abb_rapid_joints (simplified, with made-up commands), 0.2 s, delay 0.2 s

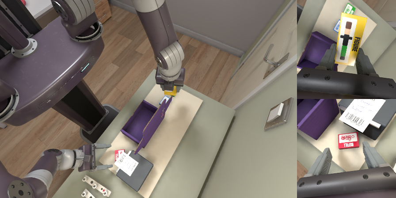R joints 18 77 21 117 -43 -66 147, 342 -134 63, 49 50 -72, 70 -71 -1, 75. L joints -2 21 35 96 -24 27 -44, 436 220 250, 4 18 -98, 92 38 11, 47. Torso joints 863. Base. Camera 548 -83 777, -27 36 -89, 83 56 -3
T_ROB_R: MoveAbsJ [18.0,77.0,21.1,117.0,-42.9,-66.2,146.8], v10, fine, tool0;
T_ROB_R: g_MoveTo 75.0;
T_ROB_L: MoveAbsJ [-1.6,21.4,34.7,96.3,-23.7,27.4,-44.1], v10, fine, tool0;
T_ROB_L: g_MoveTo 47.1;
Set_torso [862.9];
Set_base [0.0,0.0,0.0];

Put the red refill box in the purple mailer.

T_ROB_R: MoveAbsJ [17.9,77.0,21.1,117.0,-42.9,-66.2,146.9], v10, fine, tool0;
T_ROB_L: MoveAbsJ [-10.3,21.8,40.0,101.2,-24.3,21.7,-43.6], v300, fine, tool0;
T_ROB_L: g_MoveTo 46.0;
Set_base [0.1,-0.1,0.0];
